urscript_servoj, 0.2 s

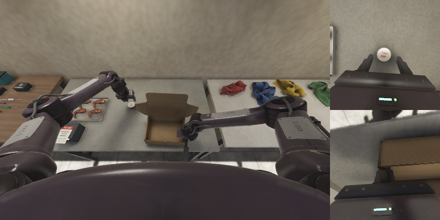R joints 67 35 -117 104 -44 -43 -28, 390 -129 825, 30 -2 -95, 5 100 0, 9. L joints 63 34 -78 56 -60 -22 107, 635 268 894, 26 2 -97, 8 -100 0, 69. Torso joints 858. Base. Head 0 57. Camera 125 0 1555, 54 0 -84, 0 -100 0
servoj([1.1749, 0.6128, -2.0495, 1.8115, -0.7753, -0.7578, -0.4887]) # right
rq_move(234) # right
servoj([1.1015, 0.5895, -1.3532, 0.9852, -1.0389, -0.3829, 1.8721]) # left
rq_move(94) # left
set_torso([0.858])
set_base([0.000, 0.000, 0.0000])
set_head([-0.0015, 1.0002])

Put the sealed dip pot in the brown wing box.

servoj([1.1696, 0.6098, -2.0615, 1.8029, -0.7416, -0.7643, -0.5079]) # right
rq_move(240) # right
servoj([1.0976, 0.5831, -1.3564, 0.9718, -1.0282, -0.3797, 1.8613]) # left
set_base([0.000, 0.000, -0.0001])
set_head([-0.0041, 0.9997])
